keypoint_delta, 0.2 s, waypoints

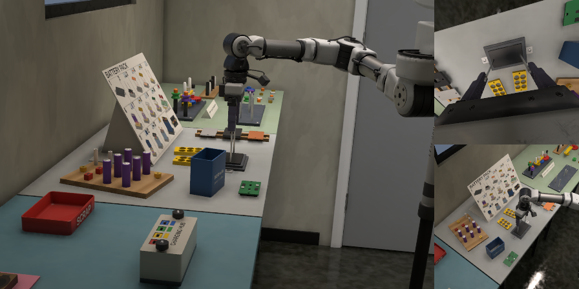R 65 425 1708, 0 100 -1, -13 -1 -99, 89. Base. Camera 548, 1 28 96, 100 -4 0

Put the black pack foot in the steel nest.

R500501500503500521497500479
